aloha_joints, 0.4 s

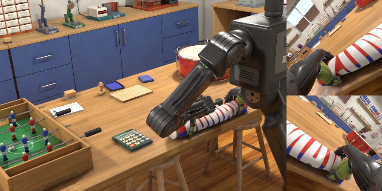R joints 18 48 -81 129 -28 -80 90, 321 -148 30, 26 -1 -97, 96 -4 26, 55, tips 15 9 124, 21 79 125, 4 80 125, -12 80 122, -28 80 109. L joints 16 50 -77 128 -26 -74 86, 333 156 28, 26 1 -96, -96 3 -26, 56, tips 15 -7 124, 21 -77 126, 4 -78 125, -12 -77 122, -28 -78 109. Torso joints 457. Base. Camera -843 1207 851, 75 -54 -39, -60 -79 -6
[0.287, 0.875, -1.341, 2.232, -0.461, -1.290, 1.505, 0.58, 0.015, -0.007, 0.124, 0.021, -0.077, 0.126, 0.004, -0.078, 0.125, -0.012, -0.077, 0.122, -0.028, -0.078, 0.109, 0.307, 0.836, -1.407, 2.248, -0.489, -1.402, 1.578, 0.58, 0.015, 0.009, 0.124, 0.021, 0.079, 0.125, 0.004, 0.080, 0.125, -0.012, 0.080, 0.122, -0.028, 0.080, 0.109, 0.457, 0.000, 0.000, 0.000]

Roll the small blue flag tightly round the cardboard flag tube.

[0.292, 0.872, -1.335, 2.227, -0.452, -1.286, 1.504, 0.41, 0.015, -0.022, 0.123, 0.021, -0.070, 0.125, 0.004, -0.072, 0.124, -0.013, -0.075, 0.121, -0.028, -0.074, 0.109, 0.316, 0.836, -1.396, 2.240, -0.474, -1.394, 1.576, 0.42, 0.016, 0.023, 0.124, 0.021, 0.075, 0.125, 0.004, 0.078, 0.124, -0.012, 0.078, 0.122, -0.028, 0.077, 0.109, 0.457, 0.000, 0.000, 0.000]
